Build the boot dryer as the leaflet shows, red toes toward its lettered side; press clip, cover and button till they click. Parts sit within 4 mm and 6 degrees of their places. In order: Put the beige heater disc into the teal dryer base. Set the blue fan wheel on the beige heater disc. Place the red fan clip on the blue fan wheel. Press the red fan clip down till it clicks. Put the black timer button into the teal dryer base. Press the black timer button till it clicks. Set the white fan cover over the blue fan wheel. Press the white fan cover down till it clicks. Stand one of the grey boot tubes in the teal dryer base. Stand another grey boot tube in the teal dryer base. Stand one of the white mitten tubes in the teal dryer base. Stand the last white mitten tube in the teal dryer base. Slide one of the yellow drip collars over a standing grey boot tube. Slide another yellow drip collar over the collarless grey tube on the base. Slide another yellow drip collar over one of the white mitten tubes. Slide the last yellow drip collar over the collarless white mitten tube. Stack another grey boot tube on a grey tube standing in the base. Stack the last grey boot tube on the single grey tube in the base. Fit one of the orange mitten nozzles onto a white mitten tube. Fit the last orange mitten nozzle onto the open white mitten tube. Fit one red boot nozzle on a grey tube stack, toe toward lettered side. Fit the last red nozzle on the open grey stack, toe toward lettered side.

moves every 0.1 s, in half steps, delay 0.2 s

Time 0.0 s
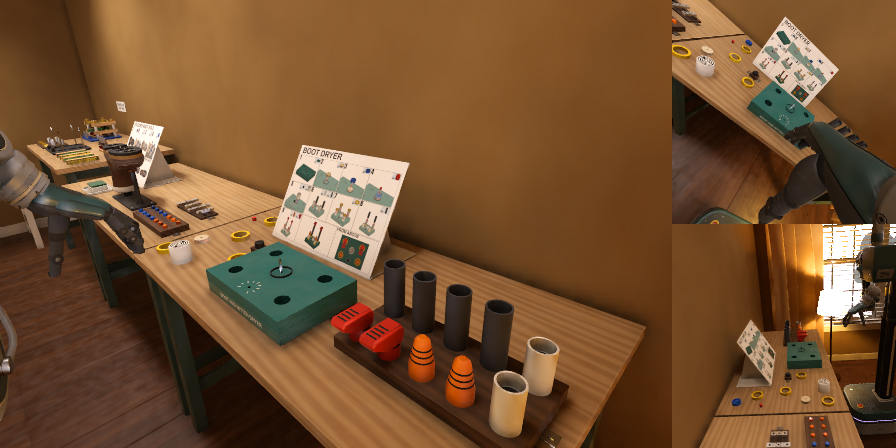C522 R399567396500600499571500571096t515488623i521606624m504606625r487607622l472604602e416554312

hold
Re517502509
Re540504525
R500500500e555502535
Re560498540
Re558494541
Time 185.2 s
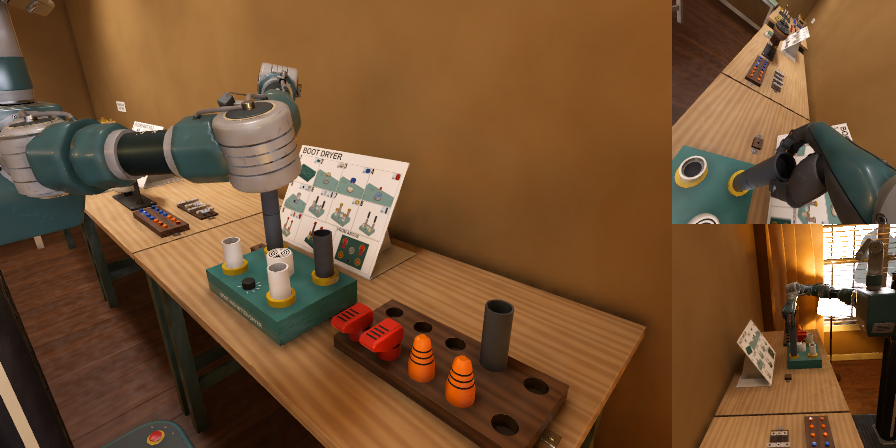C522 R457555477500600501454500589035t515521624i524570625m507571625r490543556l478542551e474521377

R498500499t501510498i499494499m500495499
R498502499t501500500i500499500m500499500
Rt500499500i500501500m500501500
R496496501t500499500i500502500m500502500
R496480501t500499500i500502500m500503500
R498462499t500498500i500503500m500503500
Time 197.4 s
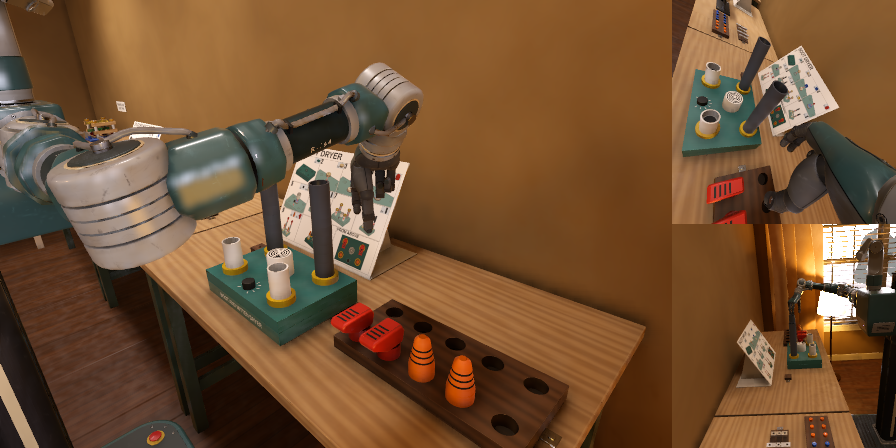C522 R513561404498600500499500600068t515505624i524588626m506588626r490540566l479540559e450524334

R548554423499528504500
R544556428499526502500
R537560436499522502500
R526560452499516502500
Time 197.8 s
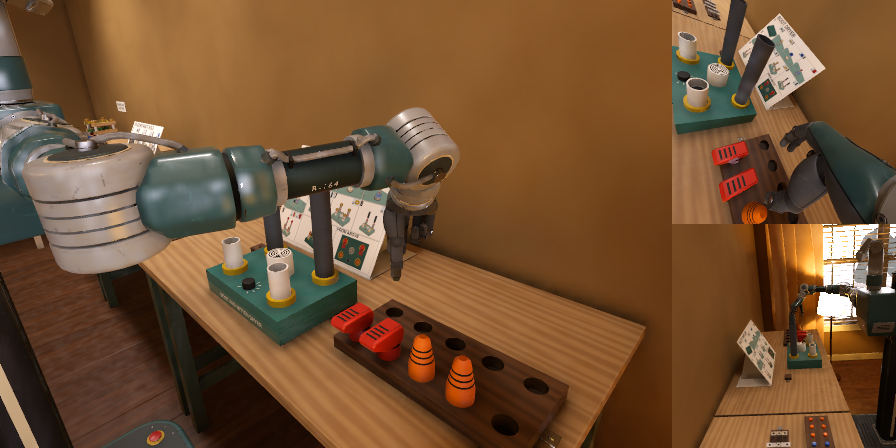C522 R522572388495600501517500598068t515505624i524588626m506588626r490540566l479539560e449523333

R515556471500510500500
R506546487
R499532497
R497516501
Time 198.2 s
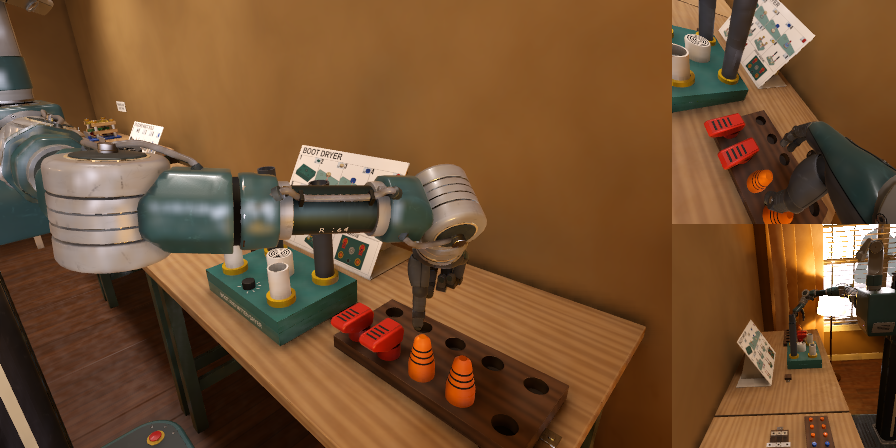C522 R529586377493600502530500595068t515505624i524588626m506588626r490540566l479539560e450525334

hold
hold
hold
hold
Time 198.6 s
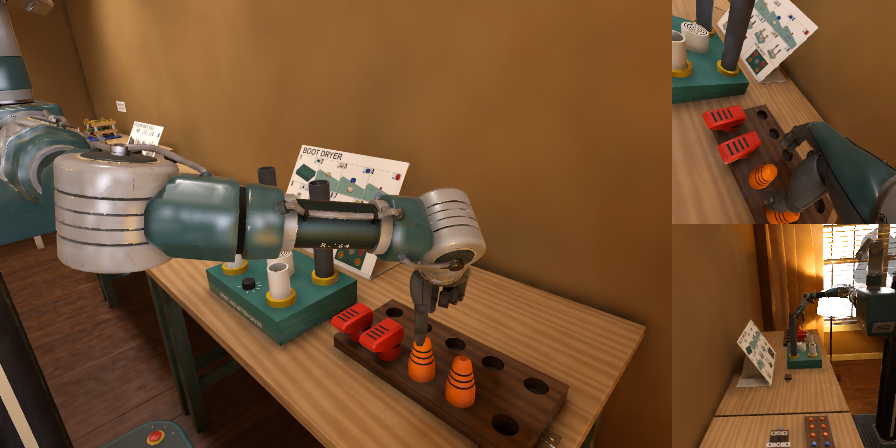C522 R530590377494600502530500595068t515505624i524588626m506588626r490540566l479539560e451525335

hold
R496496501
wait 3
R497516501t500505500i500496500m500495500
R499534502
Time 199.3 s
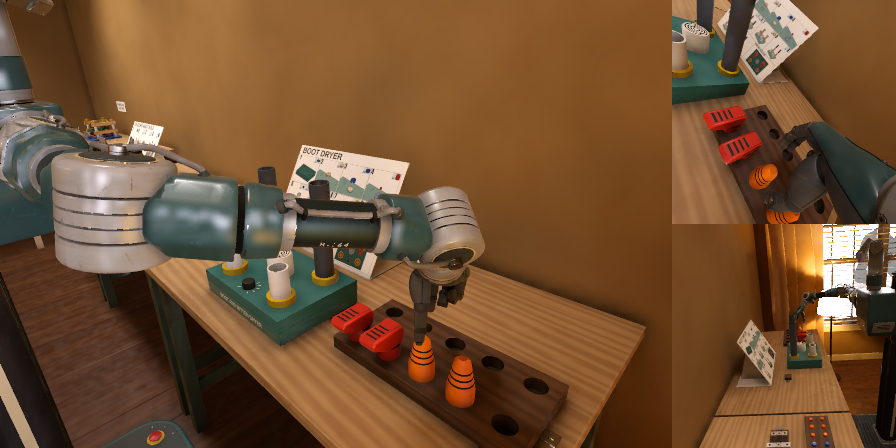C522 R529590377494600502530500595068t515505624i524588626m506588626r490540566l479539560e450525335

R500554500t500505500i500496500m500495500
R500568500500502500500t500504500i500496500m500495500
R497568501t500504500i500496500m500495500
R497558501t500504500i500495500m500495500
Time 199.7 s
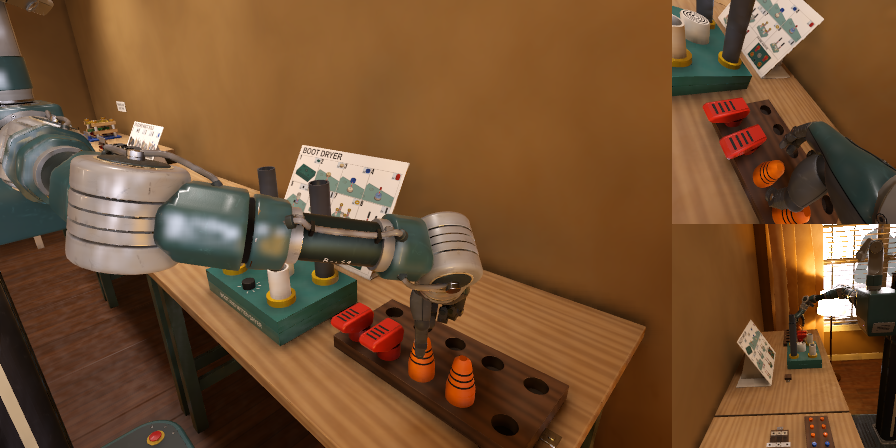C522 R530599377493600502530500595058t515510624i524584626m506583626r490540566l479539560e452526336

R496544501t500504500i500495500m500495500
R496530501t500504500i500495500m500494500
R497514501t500504500i500494500m500494500
Rt500504500i500494500m500494500
